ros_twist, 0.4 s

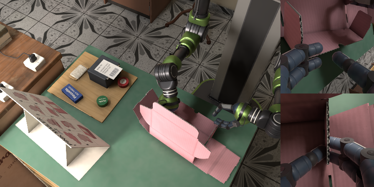R 559 -105 838, 48 -10 -87, -3 -99 10, 0, tips 0 -7 144, 12 7 146, -12 5 146. L 426 98 902, 28 -68 -67, -25 -73 64, 13, tips 0 16 145, 12 -15 147, -12 -15 146. Base. Camera 1061 255 1989, -41 -37 -83, -63 78 -4

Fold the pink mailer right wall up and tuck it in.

right_twist: {linear: {x: 0.000, y: 0.000, z: 0.000}, angular: {x: 0.00, y: 0.00, z: 0.00}}
right_gripper: {position: 0.000}
right_thumb: {thumb_x: 0.000, thumb_y: 0.000, thumb_z: 0.000}
right_index: {index_x: 0.000, index_y: 0.000, index_z: 0.000}
right_middle: {middle_x: 0.000, middle_y: 0.000, middle_z: 0.000}
left_twist: {linear: {x: 0.018, y: 0.001, z: -0.011}, angular: {x: 0.00, y: 0.00, z: 0.00}}
left_gripper: {position: 0.014}
left_thumb: {thumb_x: 0.000, thumb_y: 0.000, thumb_z: 0.000}
left_index: {index_x: 0.000, index_y: 0.000, index_z: 0.000}
left_middle: {middle_x: 0.000, middle_y: 0.000, middle_z: 0.000}
cmd_vel: {linear: {x: 0.000, y: 0.000}, angular: {z: 0.000}}
